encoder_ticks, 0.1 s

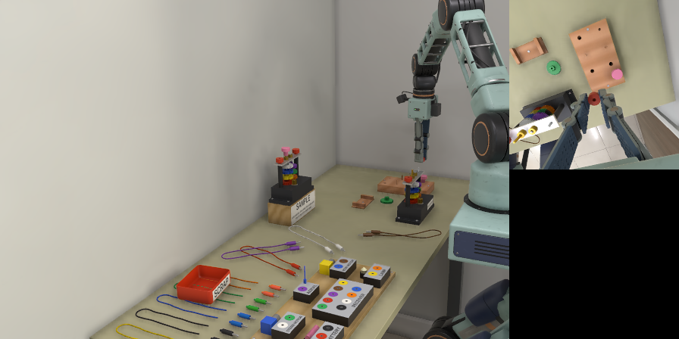R joints 55 42 -5 83 4 55 -55, 333 -486 804, 0 0 -100, -11 -99 0, 21. Torso joints 236. Base. Camera -141 1310 1358, 49 -82 -31, -86 -50 -5
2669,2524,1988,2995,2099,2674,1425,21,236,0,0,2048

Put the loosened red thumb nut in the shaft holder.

2634,2566,1924,2964,2157,2671,1668,12,236,0,0,2048
